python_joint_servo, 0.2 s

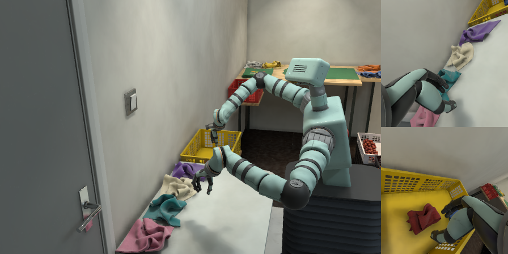R joints 114 54 -119 91 103 -82 148, 599 -257 180, -4 8 -100, 49 -87 -9, 42, tips 13 12 104, 18 67 105, 4 67 105. L joints 22 84 -2 116 98 -73 35, 494 356 250, 0 -1 -100, -94 34 0, 29, tips 13 -18 104, 18 -60 105, 3 -60 105. Torso joints 166. Base. Camera 153 1553 997, 29 -89 -36, -96 -29 -3
right.servo_j([1.998, 0.936, -2.083, 1.596, 1.796, -1.438, 2.591])
right.gripper.move(0.042)
right.move_thumb(0.013, 0.012, 0.104)
right.move_index(0.018, 0.067, 0.105)
right.move_middle(0.004, 0.067, 0.105)
left.servo_j([0.381, 1.459, -0.036, 2.033, 1.716, -1.269, 0.615])
left.gripper.move(0.029)
left.move_thumb(0.013, -0.018, 0.104)
left.move_index(0.018, -0.060, 0.105)
left.move_middle(0.003, -0.060, 0.105)
torso.move(0.166)
base.move(0.000, 0.000, 0.000)

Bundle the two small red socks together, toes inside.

right.servo_j([1.975, 0.941, -2.084, 1.551, 1.800, -1.430, 2.574])
right.gripper.move(0.048)
right.move_thumb(0.013, 0.009, 0.104)
right.move_index(0.018, 0.069, 0.105)
right.move_middle(0.004, 0.070, 0.105)
left.gripper.move(0.030)
left.move_index(0.018, -0.061, 0.106)
left.move_middle(0.003, -0.061, 0.105)
